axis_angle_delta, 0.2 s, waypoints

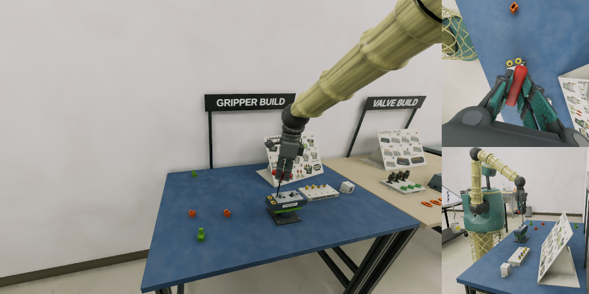R 634 -263 233, 1 2 -100, 93 -37 0, 19. Base. Camera 143 -2 559, 92 -3 -39, -3 -100 0

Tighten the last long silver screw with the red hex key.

position: -0.1 -0.2 0.0; rotation: -0.90 0.41 0.18 1.2; gripper: 0.0
